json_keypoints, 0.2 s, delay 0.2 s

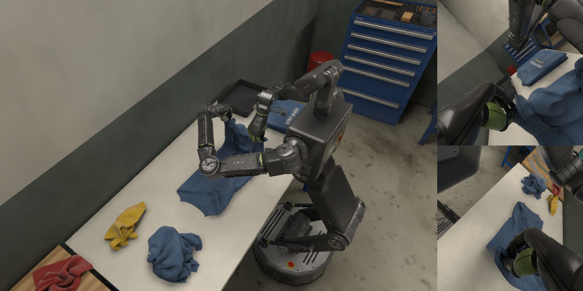R 278 18 205, 0 -27 -96, 2 96 -27, 4, tips 16 40 122, 21 59 124, 4 60 125, -12 56 122, -28 58 109. L 488 17 226, 1 -26 -97, -1 97 -26, 2, tips 16 -41 123, 21 -59 125, 4 -58 124, -12 -54 122, -28 -56 109. Base. Camera -244 962 1294, 45 -52 -73, -80 -60 -6
{"right": {"points": [277.8, 50.5, 320.2, 277.8, 6.3, 208.0, 278.4, 29.3, 201.5], "thumb": [16.3, 40.4, 122.3], "index": [20.9, 58.5, 124.2], "middle": [3.7, 60.1, 124.9], "ring": [-12.3, 56.3, 121.8], "little": [-27.8, 58.0, 109.4]}, "left": {"points": [487.1, 48.4, 341.5, 487.8, 28.0, 222.7, 487.9, 6.8, 228.4], "thumb": [15.7, -41.3, 122.5], "index": [20.8, -58.8, 124.8], "middle": [3.6, -57.8, 124.4], "ring": [-12.3, -54.4, 121.7], "little": [-27.9, -56.4, 109.4]}, "base": [0.0, 0.0, 0.000]}

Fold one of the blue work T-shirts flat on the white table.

{"right": {"points": [274.4, 64.3, 335.0, 274.5, 21.9, 222.2, 275.0, 41.2, 216.8], "thumb": [16.4, 45.0, 120.8], "index": [20.5, 55.0, 122.9], "middle": [3.9, 58.2, 123.5], "ring": [-12.3, 55.9, 121.7], "little": [-27.7, 58.0, 109.5]}, "left": {"points": [499.5, 64.4, 356.9, 500.1, 43.0, 238.4, 500.2, 23.7, 243.6], "thumb": [15.8, -46.9, 120.6], "index": [21.0, -54.8, 123.0], "middle": [3.7, -55.6, 123.5], "ring": [-12.3, -54.3, 121.7], "little": [-27.7, -57.1, 109.4]}, "base": [0.0, -0.2, 0.000]}
